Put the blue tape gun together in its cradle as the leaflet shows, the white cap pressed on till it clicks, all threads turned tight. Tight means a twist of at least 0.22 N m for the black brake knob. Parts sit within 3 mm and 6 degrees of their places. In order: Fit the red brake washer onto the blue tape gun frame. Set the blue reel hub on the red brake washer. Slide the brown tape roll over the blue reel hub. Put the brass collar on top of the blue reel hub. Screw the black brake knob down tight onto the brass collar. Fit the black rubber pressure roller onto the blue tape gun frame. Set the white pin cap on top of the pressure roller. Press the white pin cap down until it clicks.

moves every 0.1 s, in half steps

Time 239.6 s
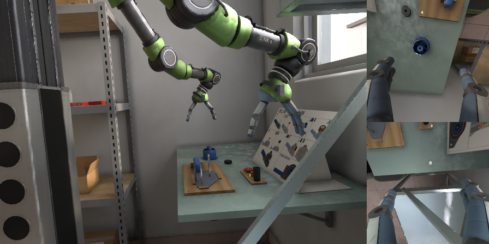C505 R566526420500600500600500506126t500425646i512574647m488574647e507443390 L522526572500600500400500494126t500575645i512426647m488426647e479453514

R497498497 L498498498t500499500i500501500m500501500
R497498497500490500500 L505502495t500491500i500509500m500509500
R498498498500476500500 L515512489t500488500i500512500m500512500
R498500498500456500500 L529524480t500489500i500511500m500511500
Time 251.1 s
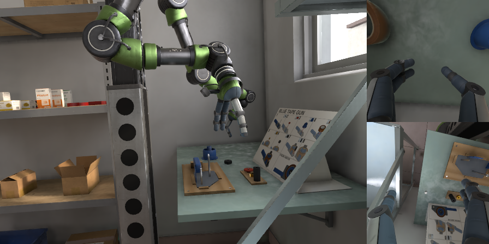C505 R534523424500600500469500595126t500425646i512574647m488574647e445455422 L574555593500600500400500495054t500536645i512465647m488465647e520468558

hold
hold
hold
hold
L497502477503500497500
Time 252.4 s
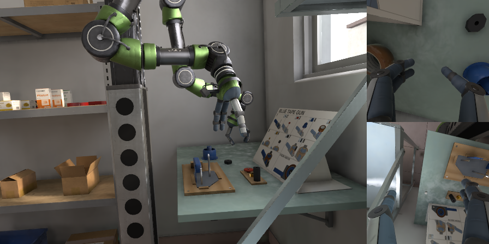C505 R534523424500600500469500595126t500425646i512574647m488574647e445455422 L571560560516599504402516491054t500536645i512465647m488465647e500472545

L489518383486470491500
L491516385484464497500
L490518387482462500500
L490518389483462504500
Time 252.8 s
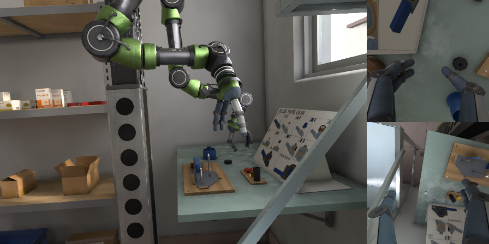C505 R534523424500600500469500595126t500425646i512574647m488574647e445455422 L569563540519598500406518472054t500536645i512465647m488465647e495473544

L491518392484462509500
L493516392487462511500
L493516392491462514500
L493516392493462515500
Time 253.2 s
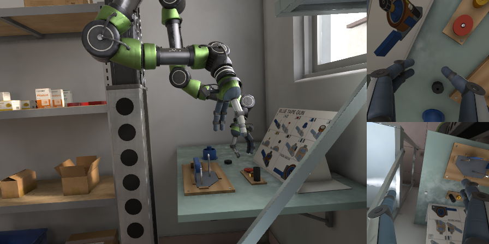C505 R534523424500600500469500595126t500425646i512574647m488574647e445455422 L567567521514599497414510450054t500536645i512465647m488465647e498472544

L493516392496462518500
L494514396498462518500
L495514405500464516500
L497510423501472513500
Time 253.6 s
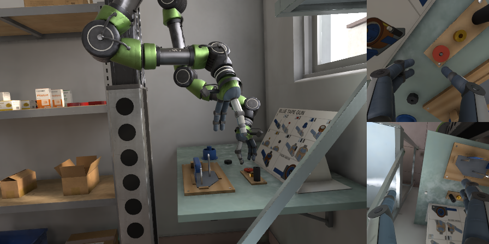C505 R534523424500600500469500595126t500425646i512574647m488574647e445455422 L566569503504600499427502432054t500536645i512465647m488465647e505472540

L498508444502480509500
L497504469501488504500
hold
hold
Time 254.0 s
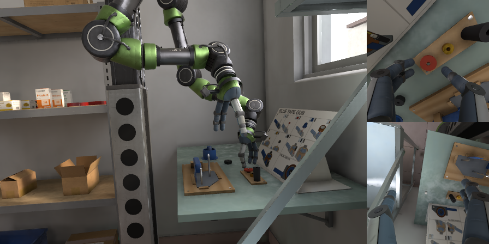C505 R534523423500600500469500595126t500425646i512574647m488574647e445455422 L565571495500600500433501425054t500536645i512465647m488465647e508471538

hold
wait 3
L502500502
hold
hold
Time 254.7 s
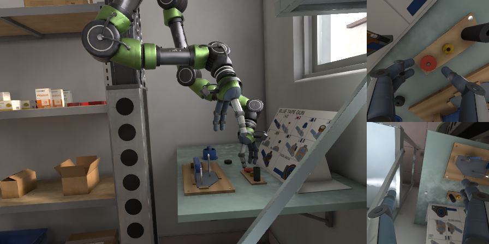C505 R534523424500600500469500595126t500425646i512574647m488574647e445455422 L565571496501600500433500425054t500536645i512465647m488465647e508471538

hold
L498512500
L498524498500500502500
L497530497
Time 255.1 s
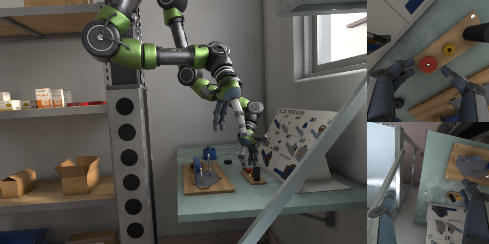C505 R534523424500600500469500595126t500425646i512574647m488574647e445455422 L565573495500600500433500425054t500536645i512465647m488465647e510471537

L498526498
L498518500
hold
hold
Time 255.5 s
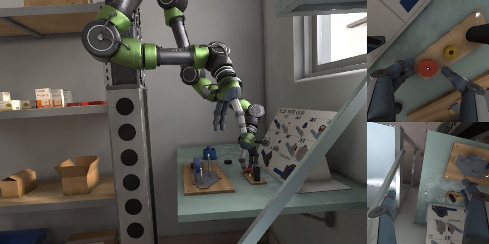C505 R534523424500600500469500595126t500425646i512574647m488574647e445455422 L565576495500600500433500425054t500536645i512465647m488465647e513470536

hold
Lt500496500i500504500m500504500
Lt500495500i500505500m500505500
Lt500495500i500505500m500505500
Lt500495500i500505500m500505500
